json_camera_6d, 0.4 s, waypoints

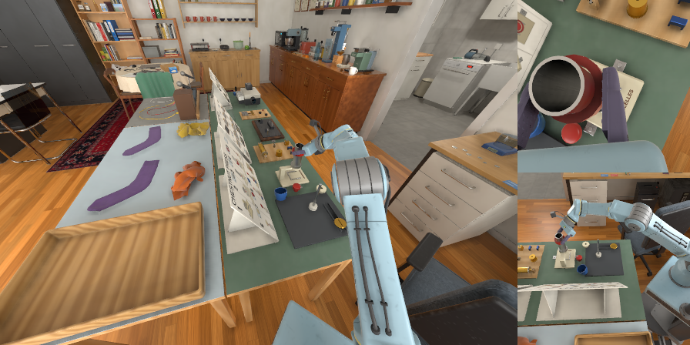R 205 -117 807, -59 7 80, 69 -48 55, 58. Base. Camera 1426, 0 -74 -67
{"arm": {"position": [0.205, -0.117, 0.807], "rotation": [-0.422, -0.874, -0.240, 0.686, -0.481, 0.546], "gripper": 0.058}, "base": [0.000, 0.000, 0.000]}

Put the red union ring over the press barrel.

{"arm": {"position": [0.207, -0.078, 0.842], "rotation": [-0.423, -0.876, -0.233, 0.687, -0.477, 0.547], "gripper": 0.048}, "base": [0.000, -0.001, 0.000]}
